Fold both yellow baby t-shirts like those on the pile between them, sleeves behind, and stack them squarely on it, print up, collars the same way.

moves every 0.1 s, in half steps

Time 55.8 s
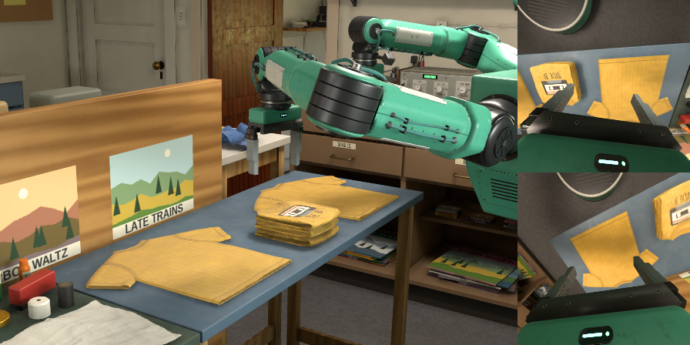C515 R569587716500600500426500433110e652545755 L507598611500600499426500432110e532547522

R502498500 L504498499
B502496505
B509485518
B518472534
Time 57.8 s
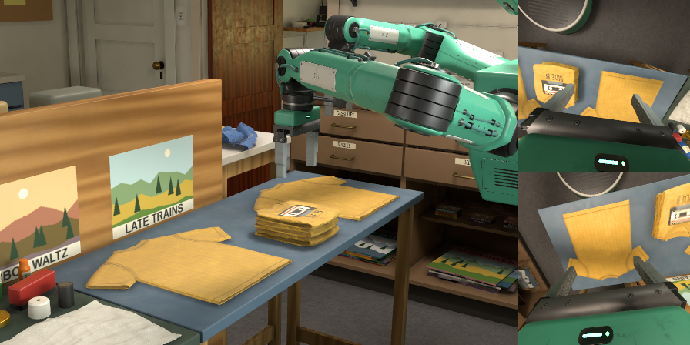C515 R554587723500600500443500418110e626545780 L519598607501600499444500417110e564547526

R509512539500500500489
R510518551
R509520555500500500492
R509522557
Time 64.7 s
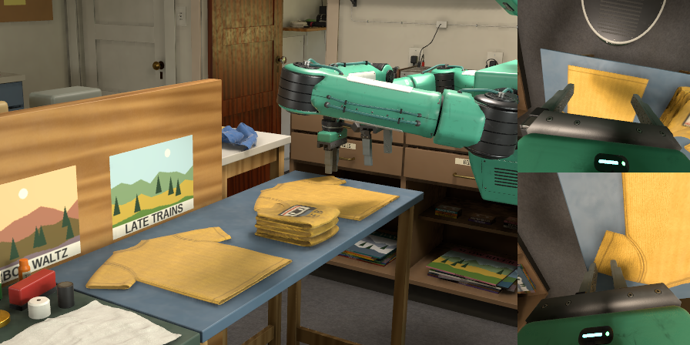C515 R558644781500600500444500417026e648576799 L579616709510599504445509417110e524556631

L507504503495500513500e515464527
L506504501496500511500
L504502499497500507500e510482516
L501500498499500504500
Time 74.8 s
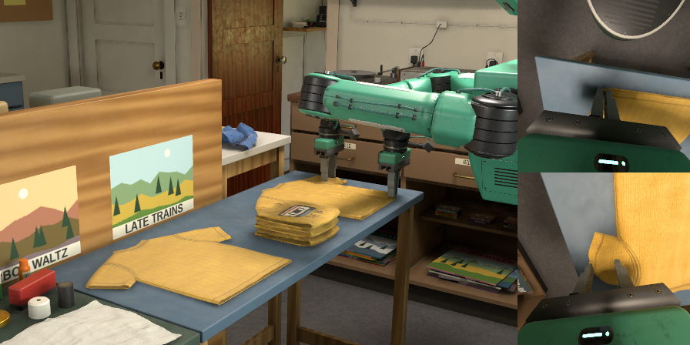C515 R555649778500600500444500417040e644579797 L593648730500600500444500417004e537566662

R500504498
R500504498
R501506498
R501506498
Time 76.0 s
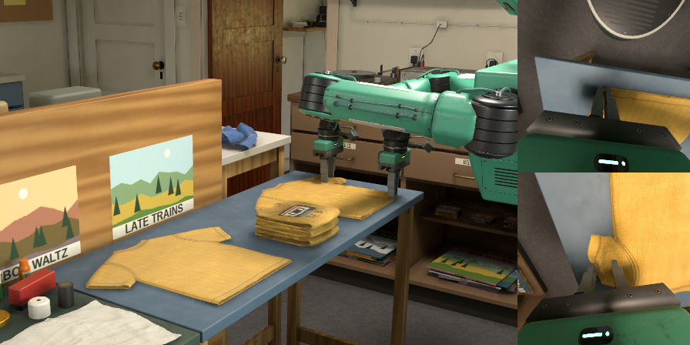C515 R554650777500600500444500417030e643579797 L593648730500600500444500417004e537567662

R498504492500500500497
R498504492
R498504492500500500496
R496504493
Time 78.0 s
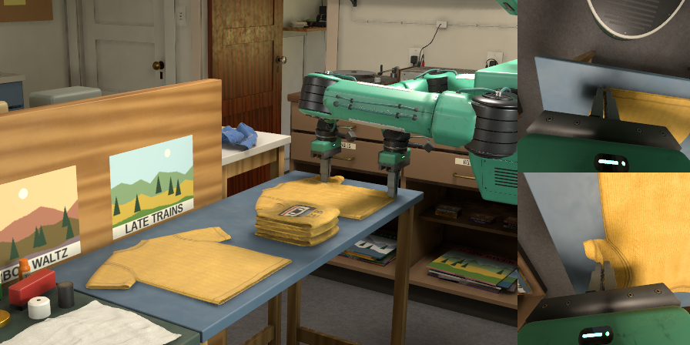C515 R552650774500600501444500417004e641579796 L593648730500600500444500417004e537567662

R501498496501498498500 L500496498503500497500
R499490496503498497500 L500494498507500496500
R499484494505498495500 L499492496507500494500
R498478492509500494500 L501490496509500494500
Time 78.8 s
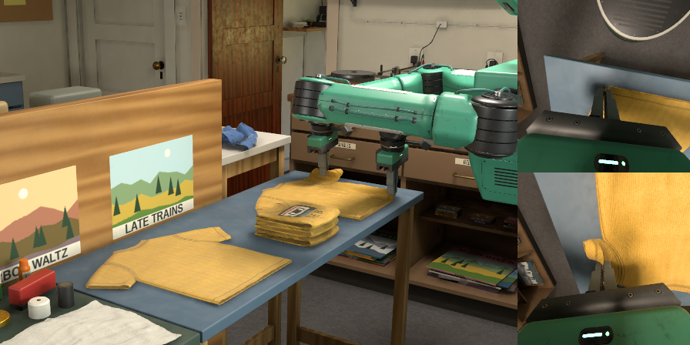C515 R551643772507599510445512418004e634574792 L593646729507599511444513418004e532568654

R486474475512500491500 L495490489512500491500
R485474471512500491500 L493490489514500491500
R483478469514500491500 L493490487512500491500
R480480466515500492500 L492490485512500491500
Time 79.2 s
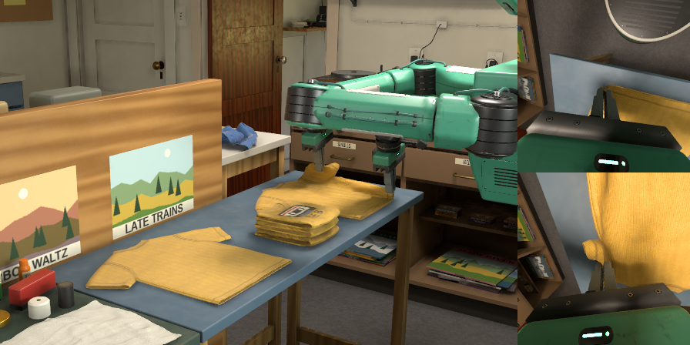C515 R547638766514597520446524419004e626570785 L591644726514597520446524420004e528570646

R479484464514500491500 L492492485514500491500e481510453
R477486462514500491500 L492494485514500491500
R476490460514500491500 L492496485514500491500
R477494462515500492500 L492496485514500491500
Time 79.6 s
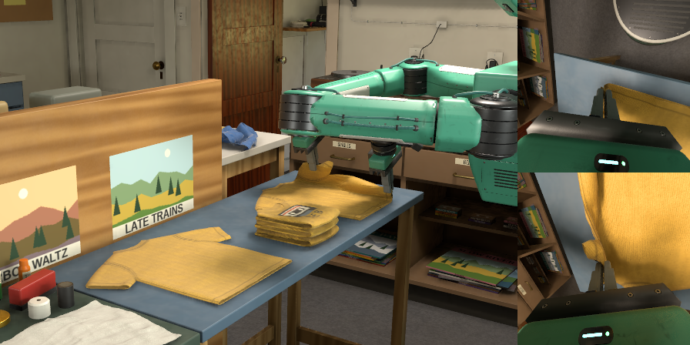C515 R542635758520593530448536422004e616569775 L589643723520593530448536423004e524573635

R479502464515498492500 L491496488512500491500
R480506466512498491500 L493498487512500491500
R482510467512500491500 L493502489512500491500
R483512471513500493500 L495502489512500491500
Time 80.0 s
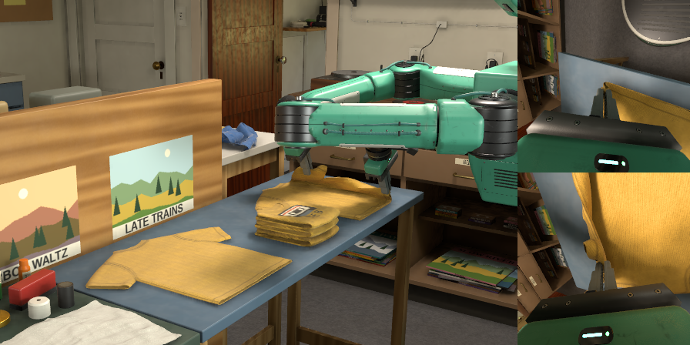C515 R537637751526588539451547426004e607570764 L587643721526588539451547427004e521577625

R486514476513500493500 L496504491512500491500
R489516480513500493500 L496504493513500493500
R492518483511500493500 L499504494511500493500
R495518487511500493500 L501504496511500493500
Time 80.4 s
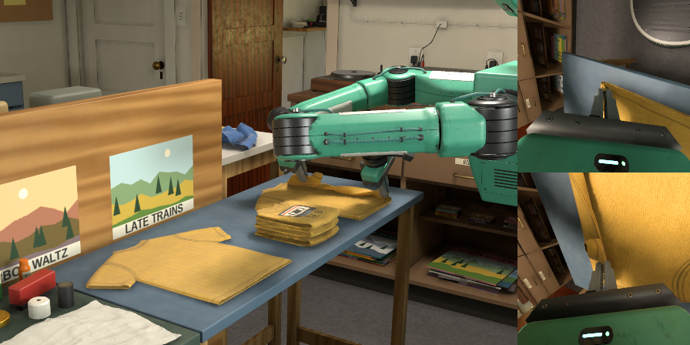C515 R534641746531583546454556431004e601573754 L586644719531583547454556431004e520582617

R496516493509500494500 L500506498511500493500
R499516494509500494500 L500506498509500494500e499510478
R501516496507500496500 L502504500507500494500
R501512498507498496500 L504504501505500495500
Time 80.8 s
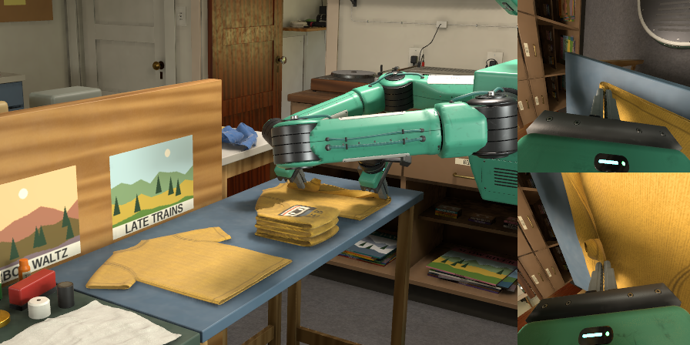C515 R533645744535578552457562435004e598576747 L586645718535578552457563436004e520585613

R502506500 L502502501503500497500
hold
L502498500
hold
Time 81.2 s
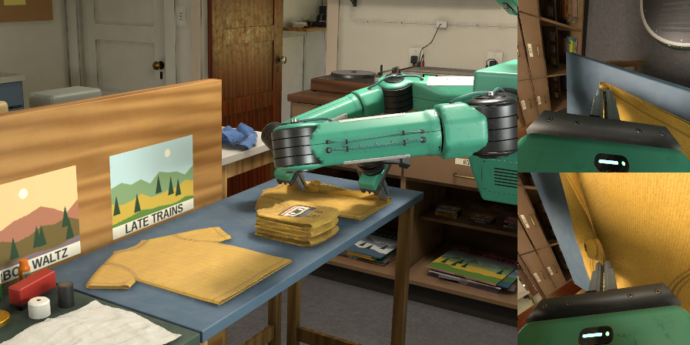C515 R533646744535577553458564436004e597577745 L586646718536576554457564436004e520586612

hold
hold
R505500503 L502500501
R505500505 L505500503
hold
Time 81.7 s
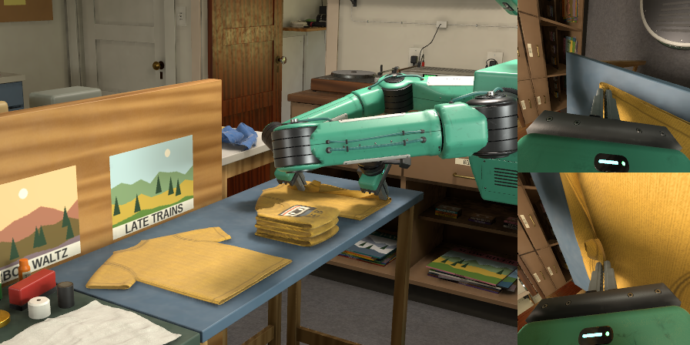C515 R533646745535577553458564436004e597577746 L586646719536577554457564436004e520586612

hold
L502498500
hold
R502496500497502503510 L502498500499502502510
R502496500493502506505 L502496500493500506505
R502494501490500509500 L502496500488500509500
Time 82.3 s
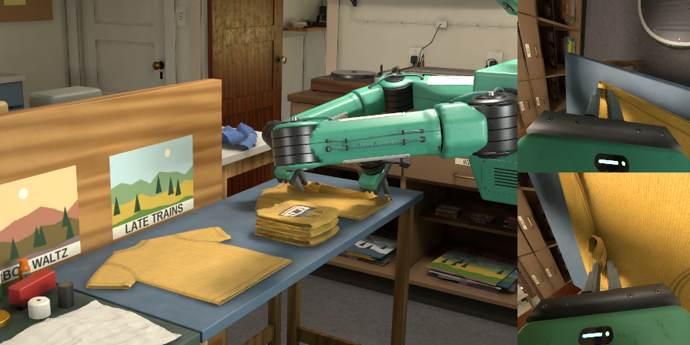C515 R533646745535578552456562435014e598576748 L586646718535578552456563436013e520585613

R502492500486500509500 L502496500486500509505
R502492500484502510513 L501496498482500512511
R499494496482502512500 L501496496481500515500
R499498496479500515515 L501500496479500515505
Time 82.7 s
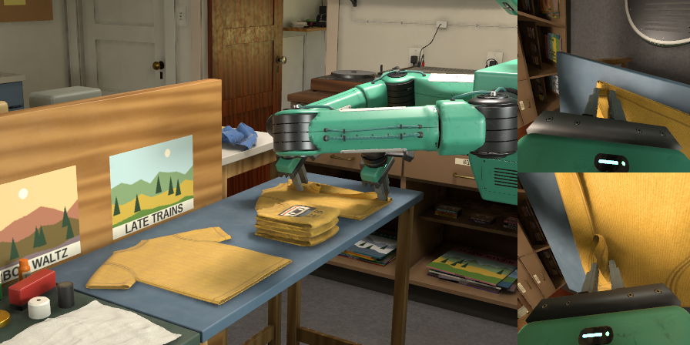C515 R532645744528587541451550428021e601575754 L585645718527587541451550428019e521579621

R499500496475500516500 L499502496477500516500
R499502494475500516506 L499502496475500518505
R498500492475500518500 L499500496475500518500
R498500492475500518506 L499500496477500518504
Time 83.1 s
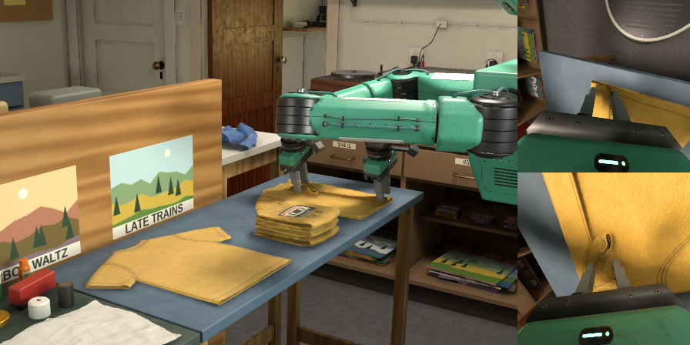C515 R532645743518595527447532422034e607575764 L585645717518595527447532422029e523572632

R499500494477500516500 L499500494477500516500e518466553
R499500494480500513504 L499500494479500515503
R499500494484500510500 L499500496484500512500
R499500496487500507500 L501500496490500509500
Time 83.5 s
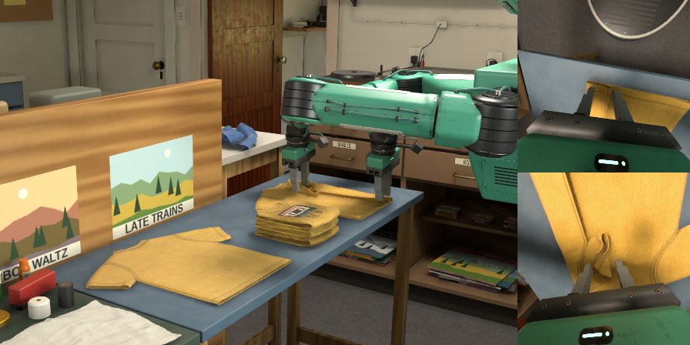C515 R531645742507599510444512418044e612577771 L585646716506599510444512418036e526566642

R500498498 L500498498
hold
hold
L502498500
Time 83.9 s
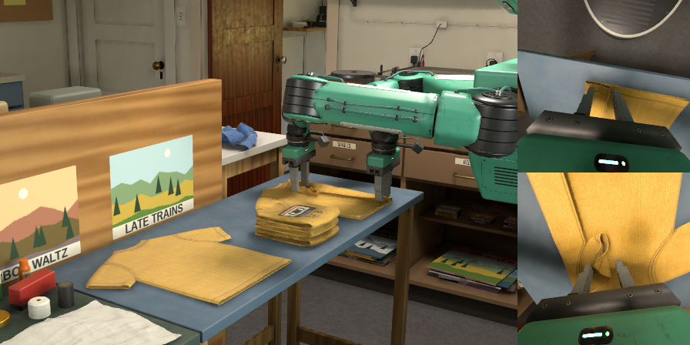C515 R531645742505600507444509418044e613578772 L584646716505600508444509418036e527565643

R501498498499500502500 L502496500498500500500
R498500492497500503500 L502492500496500501500
R498502490495500505500 L501488498497500503500
R495502487495500505500 L499486496497500503500
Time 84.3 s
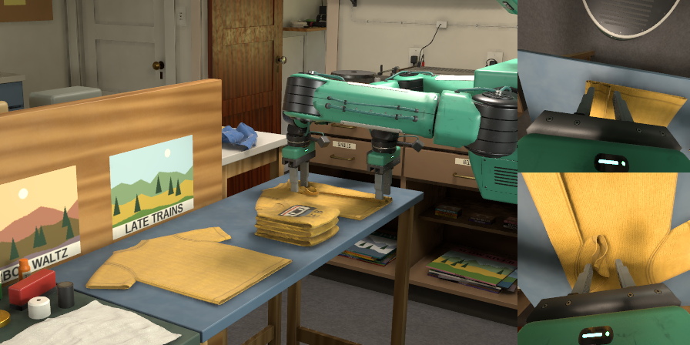C515 R530646740503600505444505417044e613578773 L584644716504600506444507418036e527564644

R494502485495500505500 L499486494495498503500
R494500483493500506500 L496486493493498504500
R494500483 L496488491495500503500
R494498481 L496488491495500503500
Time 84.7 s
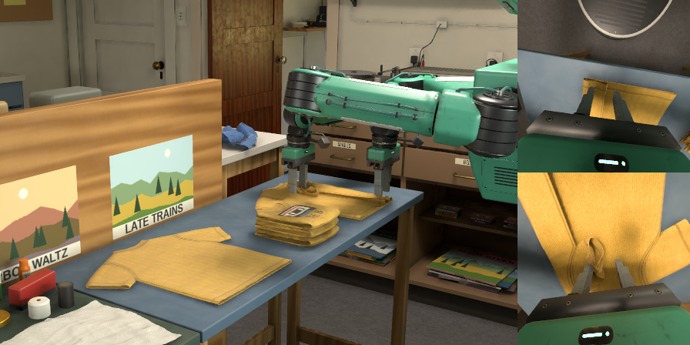C515 R529646737500600501444500417044e613580772 L583642715502600501444502417036e528562645

R493498477 L493490487497500503500
R493498477 L490492484
R490498476 L484492477500500500497
R490498474 L481492472
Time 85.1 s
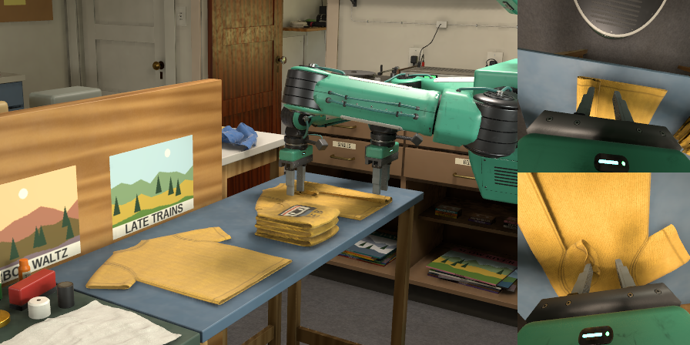C515 R526646732500600501444500417044e611580769 L581640711501600500444500417033e527560641

R490498474 L478494466
R489498472 L477494462
R487494472 L477494462
R485490471 L477496462e490494457
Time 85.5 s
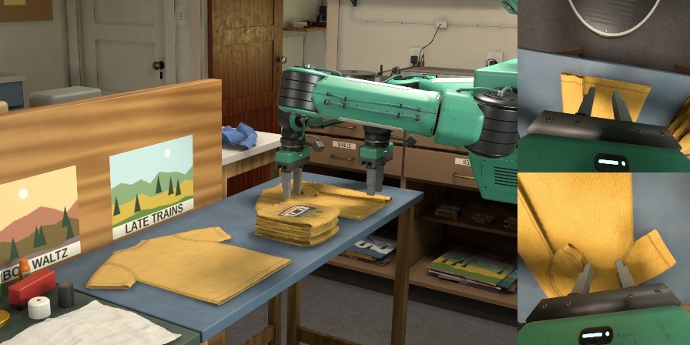C515 R523646726500600501444500417044e607580764 L576639703501600500444500417033e524560632

R483484469500500500497 L475496465500500502497
R482478467 L478496468
R480478468500500500497 L481500470498500500497
R480484468 L483502471
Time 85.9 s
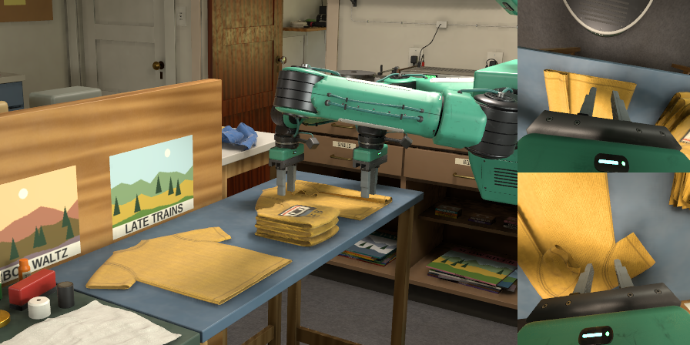C515 R519642720500600501444501417040e603579757 L571639696500600500444500417029e522559623

R480490468 L484504475
R481494470 L486506476
R482498473 L487508478
R482500473499500502497 L487510480
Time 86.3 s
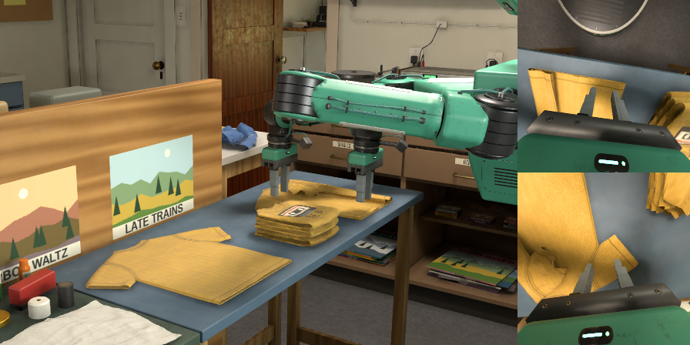C515 R514641713500600501444501417040e599578749 L567640691500600500444500417029e521560616

R482500475 L490510482500500500497
R485502479 L492508481
R487502478 L492508483
R488504482 L493508487
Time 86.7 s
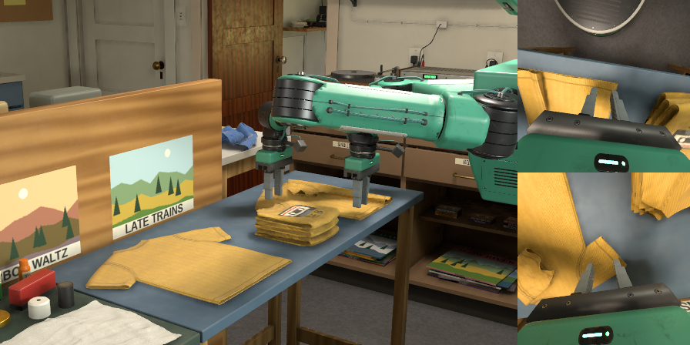C515 R510642708500600500444500417037e596579742 L565643687501600500444500417026e520561611

R491502488 L494506491
R499500494
hold
hold
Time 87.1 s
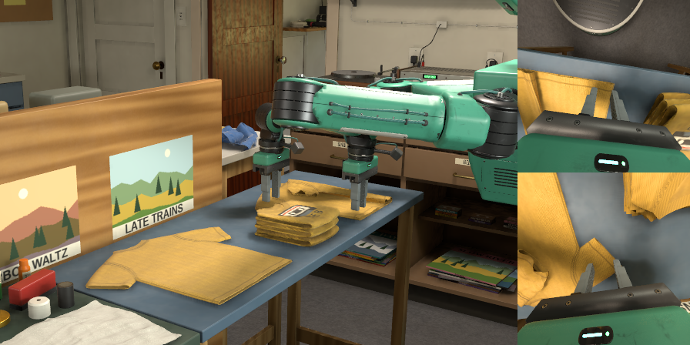C515 R509643706500600500444500417037e595579740 L564644685501600500444500417026e520562609

hold
R500502502 L502502500e500496502
R499508504 L502508500
R499514504 L502512501
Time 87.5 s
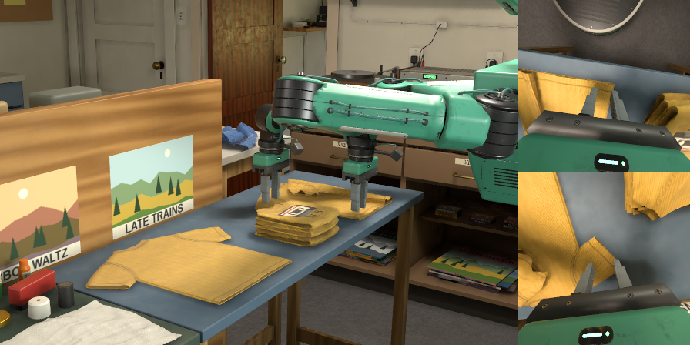C515 R508644706499600500444500417037e595580739 L564645685500600500444500417026e520561610

R499514506 L502514500500500502500
R499512504 L502512500
R501510504500498500500 L504510499
R502506501
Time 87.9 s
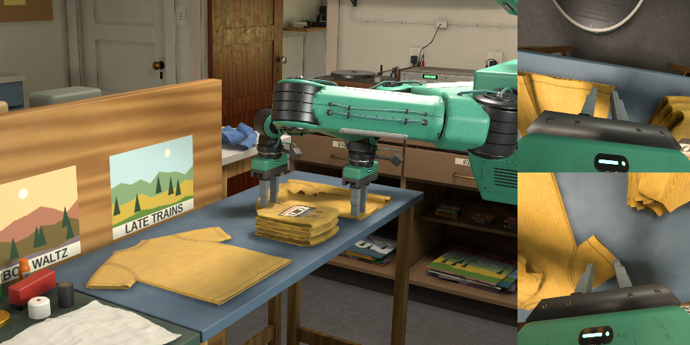C515 R507647707500600500444500417037e595582738 L564648685500600500444500417026e520563610

hold
hold
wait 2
R502498501 L502500501
R502502501 L502502501
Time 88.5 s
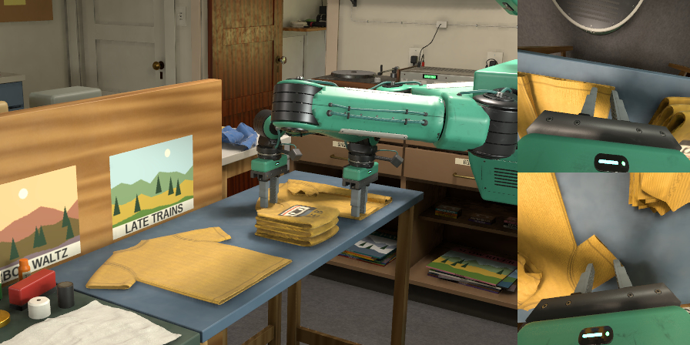C515 R507648708500600500444500417037e595582738 L564648685500600500444500417026e520563610

R504504499 L502504500
R504504499 L502504500
R502502500 L502504500
R502504501 L502504501
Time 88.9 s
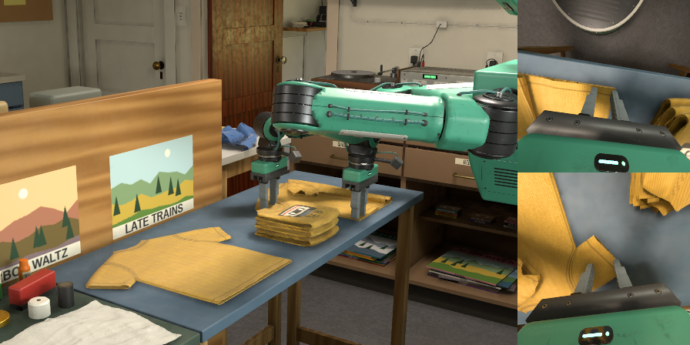C515 R507649707500600500445500417037e595583738 L564649685500600500444500417026e520564611

R502504501
R502504501 L502502500
R504504501500500500496 L502504500
R505504503 L502506500
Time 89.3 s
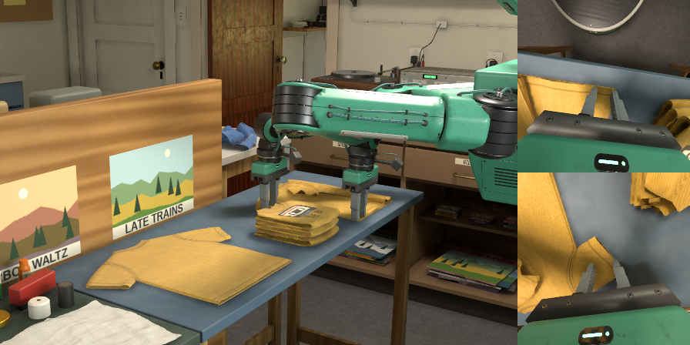C515 R507650707500600500445500417033e595583738 L564650685500600500444500417026e520565611

R505504505500500500496
R505504505 L502504500
R505504505502502500495
R506504507
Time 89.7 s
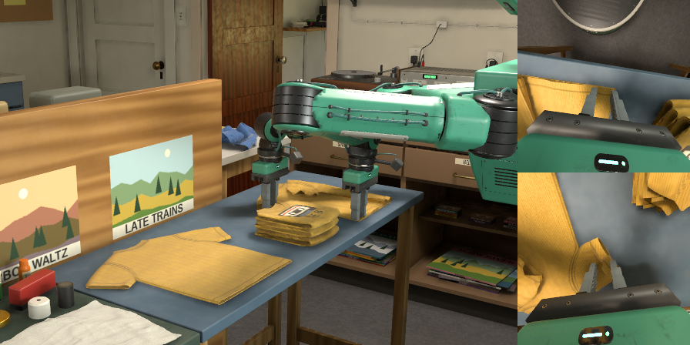C515 R508650708499600500444500417025e595583738 L564650685500600500444500417026e520565611

R506504507500500498497 L502504501500500500495
R506504507 L503504503
R506504507500500500495 L505504503500500500494
R506504507 L505504503
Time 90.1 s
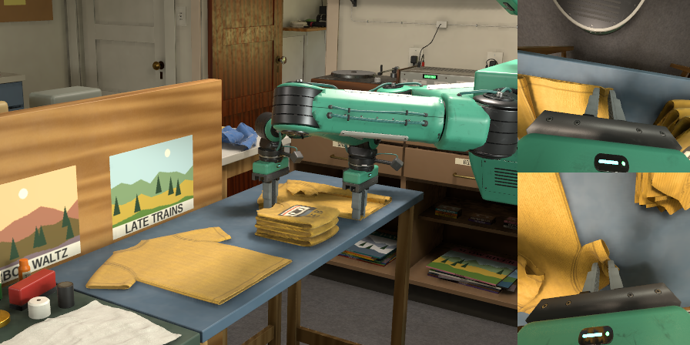C515 R508650709500600500444500417017e595583739 L564650686500600501444501417017e520565611

R506504507502500500496 L505504503498500500496
R506502507 L505504505
R506504507500500500496 L505504505500500500496
R508504506 L505504505
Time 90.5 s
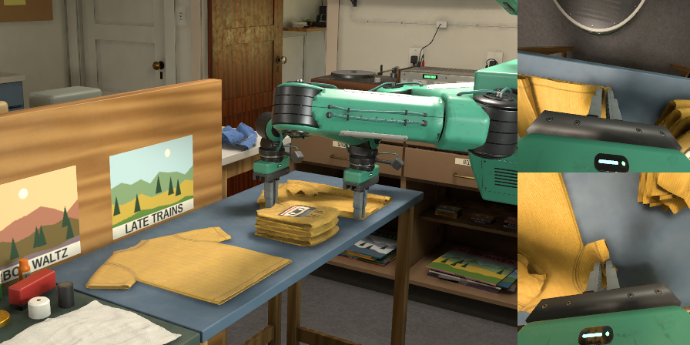C515 R509650710500600500444500417009e596583741 L565650687500600500444500417008e520565612

R508504506500500500497 L505502503500500500497
R506504507 L505504505
R506504507 L505504505
R506502507
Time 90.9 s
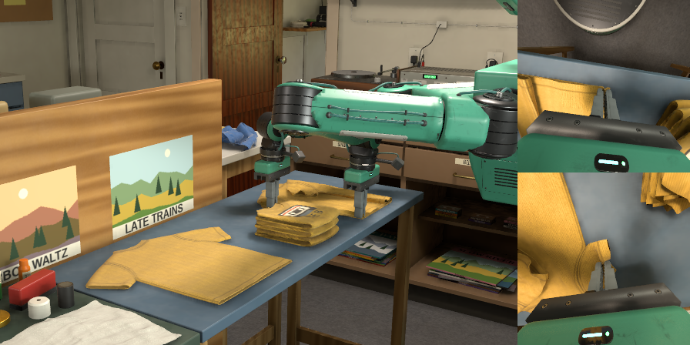C515 R510650710500600500444500417005e596583742 L565650687500600500444500417003e520565613

L505504503
R503504505
R503504503
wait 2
R503498503498500500500 L502500501497498503500
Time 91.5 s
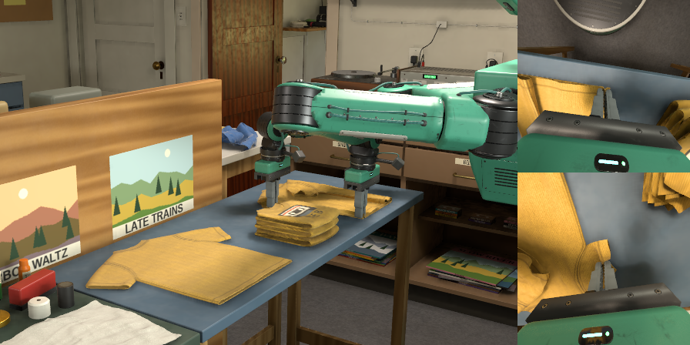C515 R510650711500600500444500417005e596583742 L565650687500600500444500417003e520565613

R505490505495502503500 L502498501493498506500
R506482507493502504500 L505496503491500506500
R508476506491500506500 L505494503491500506500
R508474508491500506500 L505492503491500506500
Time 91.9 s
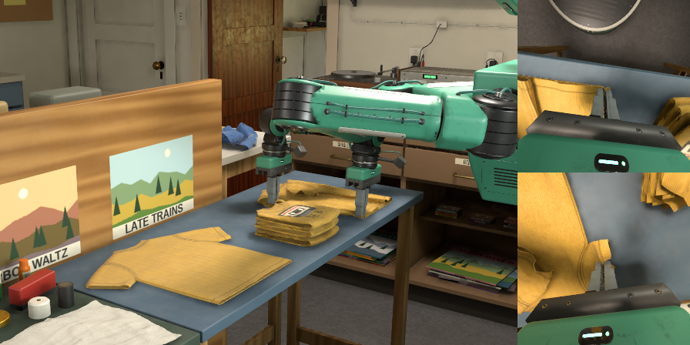C515 R510647712497600495444494417005e598582748 L565650688496600494444493417003e521564619

R511474512491500506500 L505490503491500506500
R514472515489500507500 L505488505490500509500
R517472521488500509500 L506488507490500509500
R520472526488500509500 L508490508488500509500
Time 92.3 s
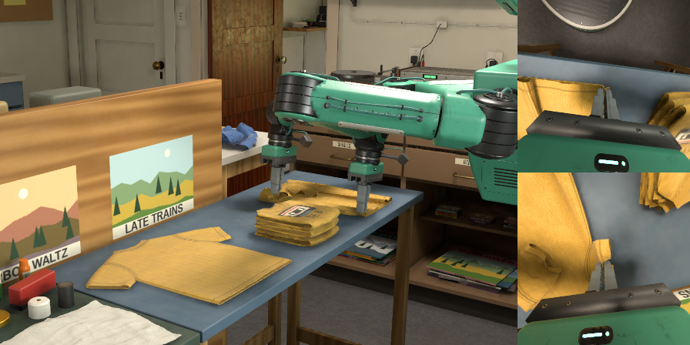C515 R512642714492599488444486418005e603581757 L566648689491599488445485418003e522561625

R521474530488500509500 L510490510488500509500
R524476531485500508500 L511490512488500509500
R527480535485500508500 L509490512486500509500
R527484539488500509500 L509490512486500509500
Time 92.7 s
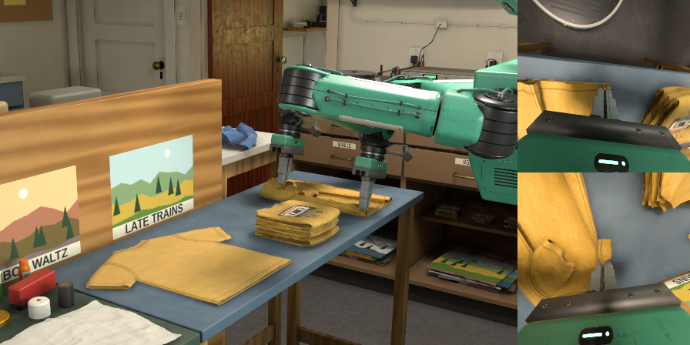C515 R517636722485596477446473420005e611582770 L568645691484596477446472420003e525559636

R530486540488500509500 L511492512486500509500
R529490538486500509500 L513494511488500509500
R530496540486500509500 L511494512488500509500
R527502539486500509500 L509496512488500509500
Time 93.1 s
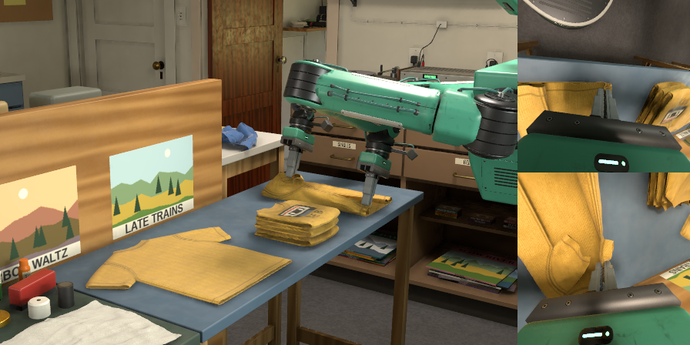C515 R523634731478592468448461424005e622585781 L570644694478592468448461424003e529558646

R527504535486500509500 L510498510486500509500
R524508531487500507500 L510500508488500509500
R521512530487500507500 L508500508488500509500
R520514524487498507500 L508500506488500509500
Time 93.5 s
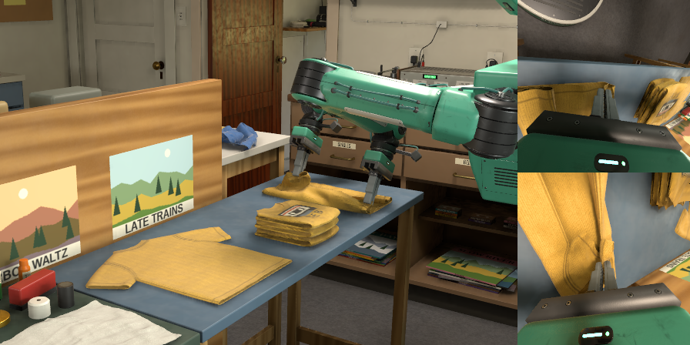C515 R528636738473588460450452428004e632591788 L571644696473587460451452428003e534558655

R517516521488500509500 L508502506490500509500
R512518516490500509500 L505504505490500509500e519500530
R509518510489500507500 L503504503490500509500
R508518506491500506500 L502504501491500506500
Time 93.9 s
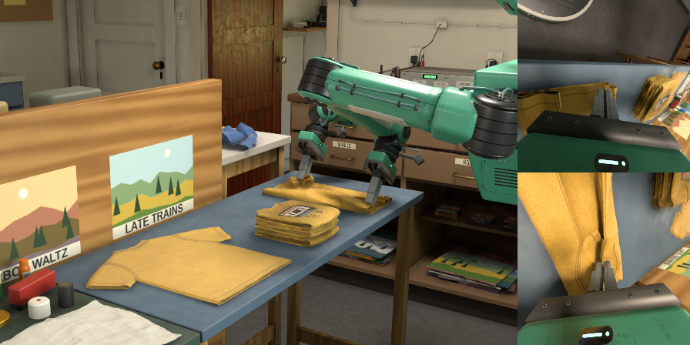C515 R531640742468582453454443432004e639597791 L572645698468582452454442432003e538558662

R505518505493500506500 L502506500493500506500
R502516501493500506500 L501504498493500506500
R502514500493500506500 L501502498493500506500
R502508500
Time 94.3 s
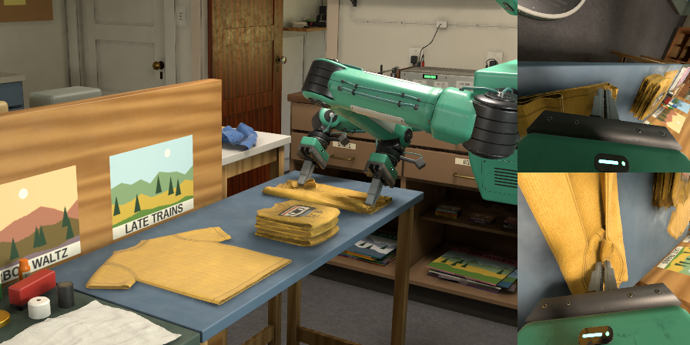C515 R532644744464577447457436436004e642602791 L573646698464577447457436436003e541560666

hold
L500500498
hold
hold
